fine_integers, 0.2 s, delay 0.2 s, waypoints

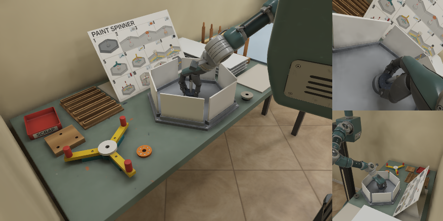R 443 -299 37, 0 2 -100, 98 -20 0, 38, tips 16 19 124, 24 70 125, 6 73 125, -10 40 60, -21 40 54. Base. Camera 58 377 529, 48 -64 -60, -82 -57 -5
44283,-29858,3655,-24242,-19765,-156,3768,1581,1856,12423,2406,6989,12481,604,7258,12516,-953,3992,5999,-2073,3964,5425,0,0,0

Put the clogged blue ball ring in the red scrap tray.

44314,-29957,4271,-24267,-19766,-187,2243,1698,4407,11724,2260,5804,12179,580,5863,12019,-953,4038,5748,-2098,4042,5158,58,17,0
